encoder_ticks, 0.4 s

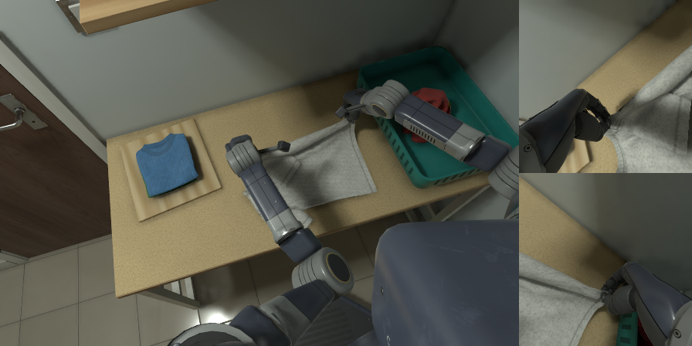R joints 43 60 -83 71 40 -54 34, 630 -235 883, -1 0 -100, 100 0 -1, 0, tips 14 48 121, 17 59 126, 4 56 124, -12 51 122, -28 54 109. L joints -54 46 72 76 -34 -57 -16, 593 94 864, 0 0 -100, -100 0 0, 0, tips 16 -47 121, 18 -62 126, 4 -58 125, -12 -53 121, -28 -55 110. Torso joints 634. Base. Camera 111 115 1687, 46 -4 -88, -26 -96 -9
2538,2732,1100,2853,2504,1434,2435,0,14,48,121,17,59,126,4,56,124,-12,51,122,-28,54,109,1434,2573,2864,2913,1667,1399,1863,0,16,-47,121,18,-62,126,4,-58,125,-12,-53,121,-28,-55,110,634,0,0,2048

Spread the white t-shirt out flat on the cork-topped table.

2452,2737,1129,2702,2535,1502,2385,0,19,71,107,20,37,116,5,48,121,-12,51,122,-28,54,109,1518,2599,2835,2784,1643,1468,1881,0,20,-71,107,20,-40,117,5,-48,120,-12,-53,121,-28,-55,110,634,0,0,2048
